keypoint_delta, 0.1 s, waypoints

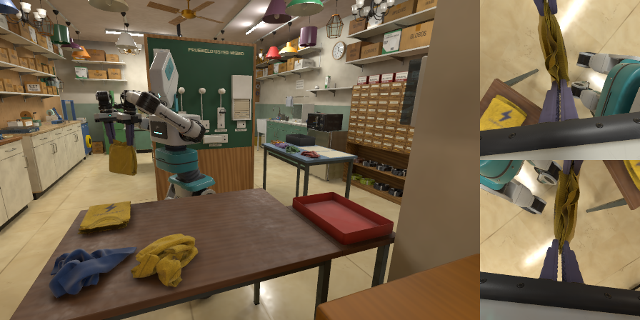R -750 230 1384, 11 99 -5, -42 0 -91, 8. L -620 230 1324, -11 99 5, 42 0 91, 4. Base. Camera 1306, 0 24 97, 100 0 0

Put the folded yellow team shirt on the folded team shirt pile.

R500500499497501497501501505 L499500498499500497503500506 B510501523
